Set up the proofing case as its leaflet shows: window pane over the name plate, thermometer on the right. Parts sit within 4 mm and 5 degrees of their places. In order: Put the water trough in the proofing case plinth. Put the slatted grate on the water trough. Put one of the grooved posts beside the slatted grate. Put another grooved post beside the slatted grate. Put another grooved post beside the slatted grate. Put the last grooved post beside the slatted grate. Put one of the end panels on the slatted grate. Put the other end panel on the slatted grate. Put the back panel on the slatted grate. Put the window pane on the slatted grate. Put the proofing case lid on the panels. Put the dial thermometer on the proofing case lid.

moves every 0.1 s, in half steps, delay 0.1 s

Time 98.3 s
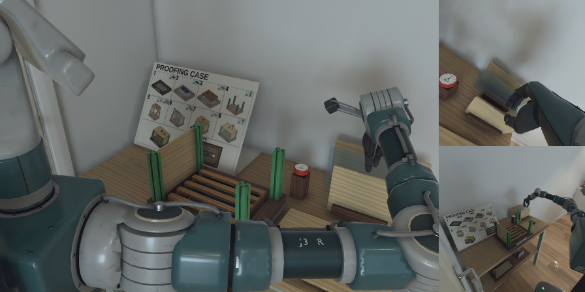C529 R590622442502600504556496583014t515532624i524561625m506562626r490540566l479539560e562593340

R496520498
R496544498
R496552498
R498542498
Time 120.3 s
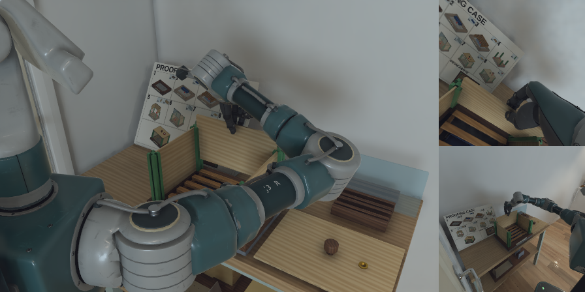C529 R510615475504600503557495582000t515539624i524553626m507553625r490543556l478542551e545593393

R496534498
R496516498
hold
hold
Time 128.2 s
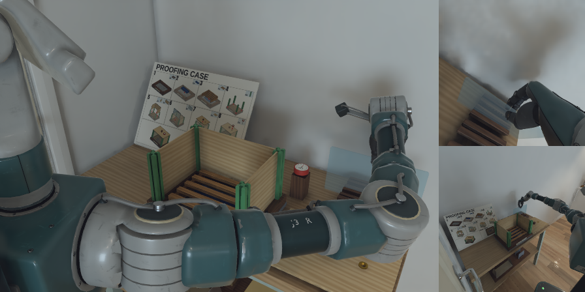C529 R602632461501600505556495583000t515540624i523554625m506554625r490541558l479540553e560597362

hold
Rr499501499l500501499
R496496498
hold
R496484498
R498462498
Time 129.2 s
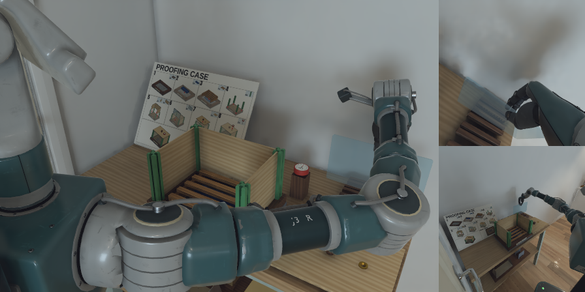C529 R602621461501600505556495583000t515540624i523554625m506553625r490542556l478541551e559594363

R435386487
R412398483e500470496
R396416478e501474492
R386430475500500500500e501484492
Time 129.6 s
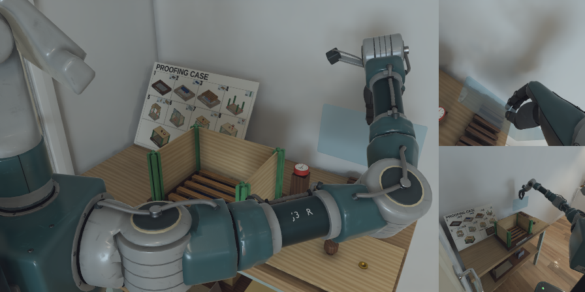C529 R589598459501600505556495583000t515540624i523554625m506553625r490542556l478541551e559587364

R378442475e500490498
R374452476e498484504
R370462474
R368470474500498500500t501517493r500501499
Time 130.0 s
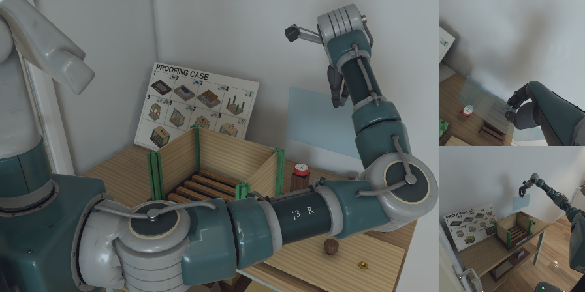C529 R565585454502600506556494583000t515540624i523554625m506553625r490542556l478541551e559584363

R366476474
R364480475
R363482473e483476541
R363486473e482454531
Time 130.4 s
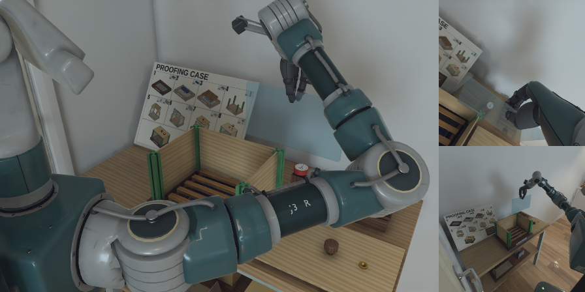C529 R538580448503600506556493583000t515540624i523554625m506553625r490543556l478541551e558582368

R363490473500498502500e480436524
R363492473e472420522
R367494472e466416523
R372496474e456408522
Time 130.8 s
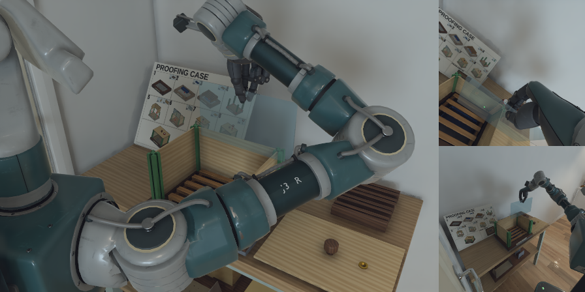C529 R510577443503600507555493583000t515540624i523554625m506553625r490543556l478541551e553569374

R390504477e455414514
R416514480500500500500e462430503
R449520486e476456498
R477522494e492480495
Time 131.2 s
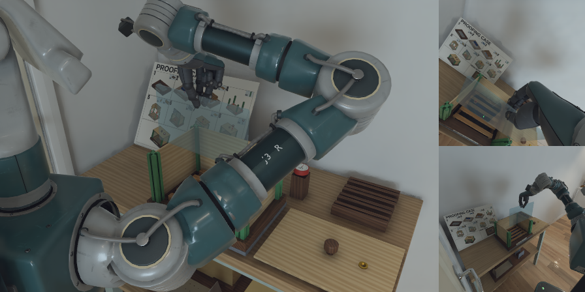C529 R487579439503600507555493583000t515540624i523554625m506553625r490543556l478541551e543551378

R494516498e502496494
R498508498e504502496
R496500498e502502498
hold
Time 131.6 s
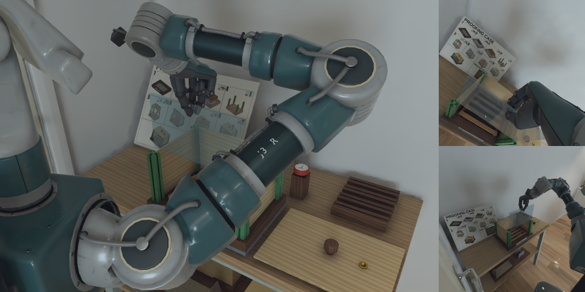C529 R484582438503600507555493583000t515540624i523554625m506553625r490543556l478541551e542548377

hold
hold
hold
R498500498
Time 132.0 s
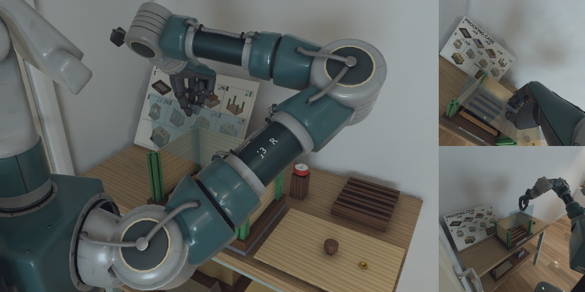C529 R484582438503600507555493583000t515540624i523554625m506553625r490543556l478541551e542548377

hold
hold
hold
hold
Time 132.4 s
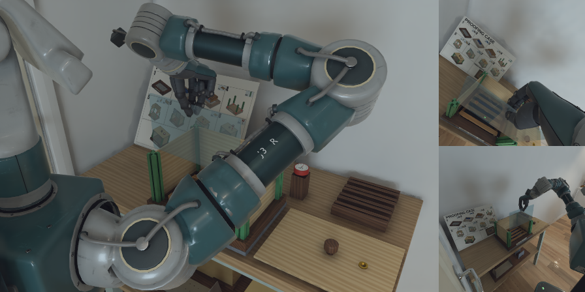C529 R484582438503600507555493583000t515540624i523554625m506553625r490543556l478541551e542548377

hold
hold
R498506498502496498500t500516494i499492497m500491495
R498514498502494498500
hold
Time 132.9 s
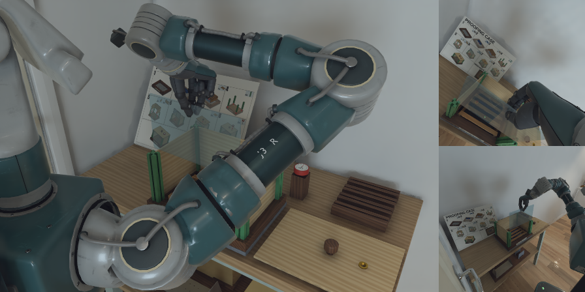C529 R484583438503600507554492584000t515540624i523554625m506553625r490543556l478541551e542548377

R498502498500498500500
hold
hold
hold
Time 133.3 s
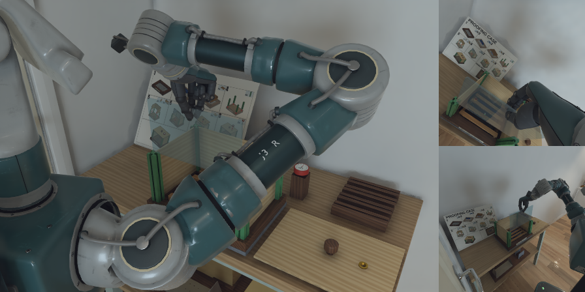C529 R484585438503600507552492585000t515540624i524554625m506553625r490543556l478541551e543549377

hold
hold
R498498498502504500500
R500498500502506500500
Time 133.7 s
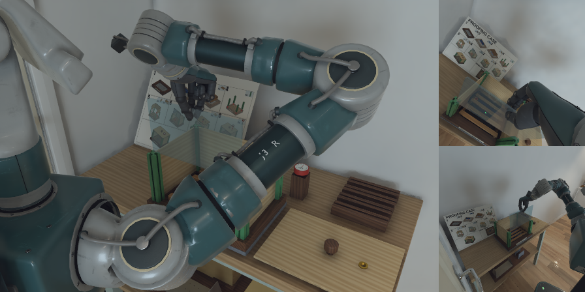C529 R484585438503600507552492585000t515540624i524554625m506553625r490543556l478541551e543549377

R498502500
R498508498500502498500
R498512498
R498514498
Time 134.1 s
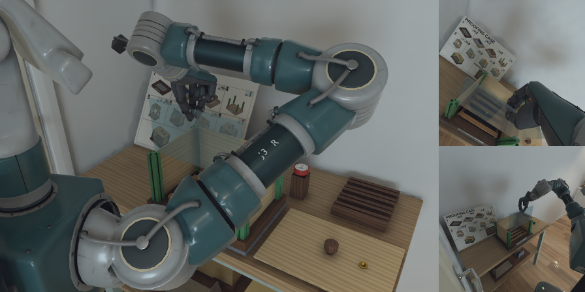C529 R485585438504600508554491583000t515540624i524554625m506553625r490543556l478541551e543549377

R496516498
R496516498
R498510498
hold
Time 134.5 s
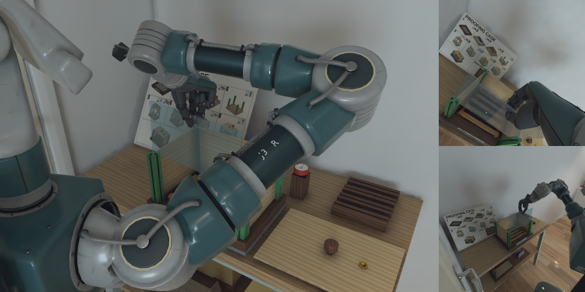C529 R485589439504600508555491583000t515540624i524554625m506553625r490543556l478541551e543551378

hold
hold
Rt501517493i499493497
hold
hold
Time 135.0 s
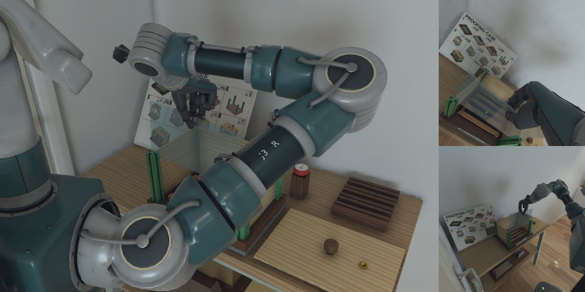C529 R485589438504600508555491583000t515540624i524553625m506553625r490543556l478541551e543551378

R498480498
R500462498
R500458498
R498468498
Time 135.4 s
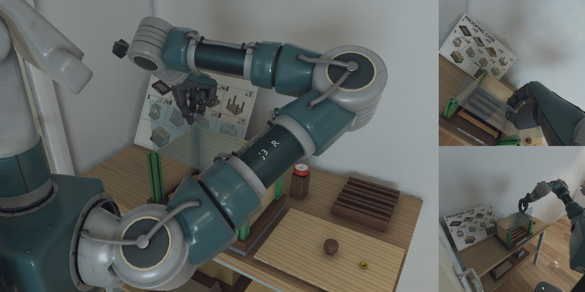C529 R485586438504600508555491583000t515540624i524553625m506553625r490543556l478541551e543550378

R498482498
R498492498
hold
R498498498502500500500
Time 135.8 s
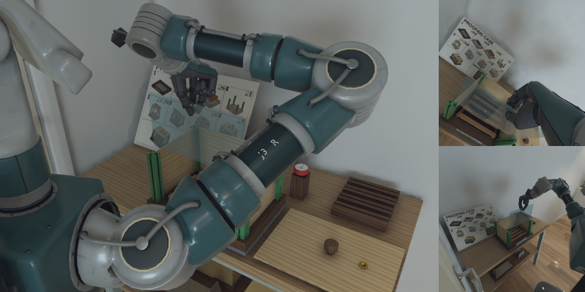C529 R485582438504600508554491583000t515540624i524554625m506553625r490543556l478541551e543549377

hold
hold
hold
hold
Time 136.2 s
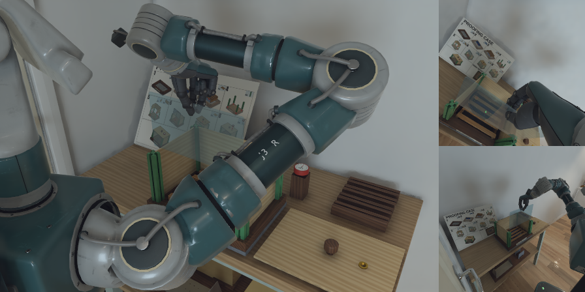C529 R485582438504600509554490583000t515540624i524554625m506553625r490543556l478541551e543549377

hold
R494506498496502498500e496494502
R490512499494504496500
R490508499
